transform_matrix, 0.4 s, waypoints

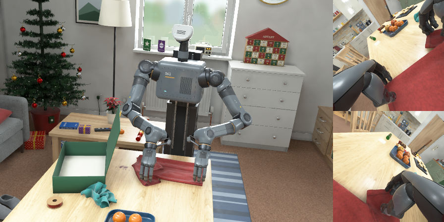R 667 -3 34, -1 0 -100, 100 8 -1, 33, tips 17 22 123, 26 71 124, 6 72 124, -15 72 121. L 586 225 38, 0 -1 -100, -100 -7 0, 30, tips 17 -24 123, 26 -70 125, 6 -70 124, -15 -70 121. Base. Camera 2102 381 917, -92 -21 -34, -25 97 7
right matrix: -0.079 0.997 -0.008 0.667 0.997 0.079 -0.002 -0.003 -0.001 -0.008 -1.000 0.034; gripper: 0.033; thumb: 0.017 0.022 0.123; index: 0.026 0.071 0.124; middle: 0.006 0.072 0.124; ring: -0.015 0.072 0.121
left matrix: 0.074 -0.997 0.000 0.586 -0.997 -0.074 -0.011 0.225 0.011 0.001 -1.000 0.038; gripper: 0.030; thumb: 0.017 -0.024 0.123; index: 0.026 -0.070 0.125; middle: 0.006 -0.070 0.124; ring: -0.015 -0.070 0.121
base: 0.000 0.000 0.000

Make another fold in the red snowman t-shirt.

right matrix: -0.079 0.997 -0.006 0.669 0.997 0.079 0.000 -0.001 0.001 -0.006 -1.000 0.018
left matrix: 0.075 -0.997 0.002 0.587 -0.997 -0.075 -0.011 0.224 0.011 -0.001 -1.000 0.021; thumb: 0.017 -0.024 0.124
